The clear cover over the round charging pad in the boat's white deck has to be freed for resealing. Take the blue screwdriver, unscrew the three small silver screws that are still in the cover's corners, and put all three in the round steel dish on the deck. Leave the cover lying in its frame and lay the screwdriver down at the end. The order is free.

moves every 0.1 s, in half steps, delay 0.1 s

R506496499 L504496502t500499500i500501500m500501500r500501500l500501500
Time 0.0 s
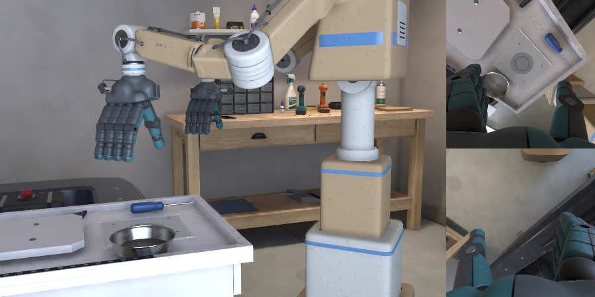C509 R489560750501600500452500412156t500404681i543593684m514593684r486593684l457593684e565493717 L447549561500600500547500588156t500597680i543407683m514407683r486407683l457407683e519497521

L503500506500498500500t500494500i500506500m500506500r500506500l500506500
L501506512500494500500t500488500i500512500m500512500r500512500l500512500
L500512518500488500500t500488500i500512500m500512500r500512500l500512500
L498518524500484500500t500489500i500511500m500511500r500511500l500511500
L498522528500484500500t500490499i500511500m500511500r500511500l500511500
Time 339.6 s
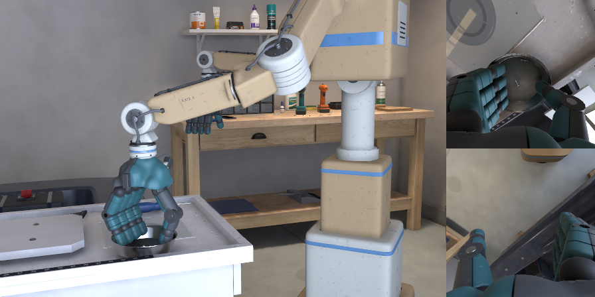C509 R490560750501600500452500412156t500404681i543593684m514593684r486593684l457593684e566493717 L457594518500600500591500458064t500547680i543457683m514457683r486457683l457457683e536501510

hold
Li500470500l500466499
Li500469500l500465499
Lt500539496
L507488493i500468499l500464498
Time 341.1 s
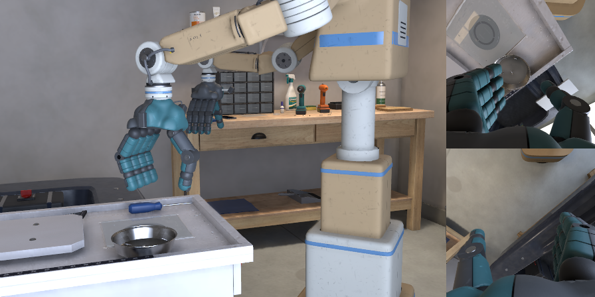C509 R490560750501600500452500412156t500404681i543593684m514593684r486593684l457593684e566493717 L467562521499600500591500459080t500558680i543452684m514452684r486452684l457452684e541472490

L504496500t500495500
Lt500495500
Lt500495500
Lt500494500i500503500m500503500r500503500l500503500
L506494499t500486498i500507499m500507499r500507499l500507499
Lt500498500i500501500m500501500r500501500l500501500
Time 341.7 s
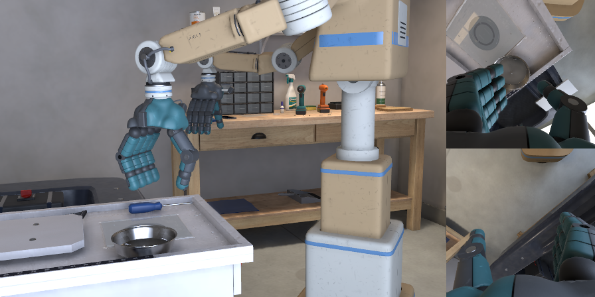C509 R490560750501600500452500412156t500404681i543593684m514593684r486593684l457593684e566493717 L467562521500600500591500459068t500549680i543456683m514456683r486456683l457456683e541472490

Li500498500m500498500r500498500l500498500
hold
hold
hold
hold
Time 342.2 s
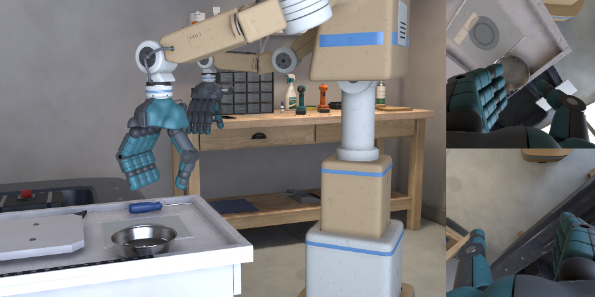C509 R490560750501600500452500412156t500404681i543593684m514593684r486593684l457593684e566493717 L467562521500600500591500459068t500548680i543454683m514454683r486454683l457454683e541472490

hold
hold
hold
hold
hold
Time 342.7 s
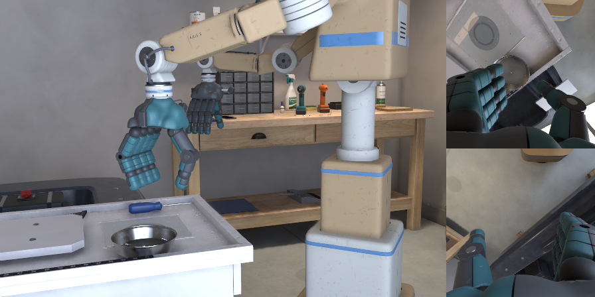C509 R490560750501600500452500412156t500404681i543593684m514593684r486593684l457593684e566493717 L467562521500600500591500459069t500549680i543454683m514454683r486454683l457454683e541472490

done
